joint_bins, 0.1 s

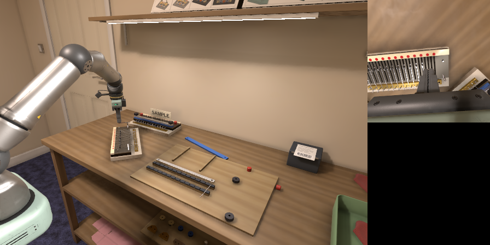R joints 1 50 34 75 -28 64 -103, 638 194 904, 0 0 -100, 66 75 0, 1. Torso joints 487. Base. Camera -67 -711 1343, 76 52 -38, 57 -82 0

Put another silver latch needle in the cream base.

128 129 127 129 127 126 128 0 128 128 128 128
